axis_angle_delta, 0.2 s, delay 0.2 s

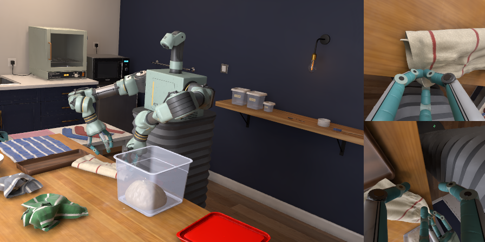R 362 -99 965, -32 32 -89, -65 61 45, 67, tips 0 -42 147, 36 21 147, -36 21 147. L 356 92 931, 13 -22 -97, 73 -63 25, 0, tips 0 5 146, 5 -6 147, -11 -2 149. Base. Camera 1332 1321 1579, -70 -67 -25, -70 70 9

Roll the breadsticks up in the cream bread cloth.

right position: 0.7 -0.5 1.5; rotation: -0.18 -0.72 0.67 6.9; gripper: 8.0; thumb: 0.0 -0.6 0.0; index: 0.5 0.3 0.0; middle: -0.5 0.4 0.0
left position: -0.7 -0.2 -0.3; rotation: 1.00 -0.10 0.00 2.6; gripper: 2.2; thumb: 0.0 1.4 0.1; index: 1.1 -0.2 -0.1; middle: -0.4 -0.8 -0.3
base: 0.0 0.0 0.0
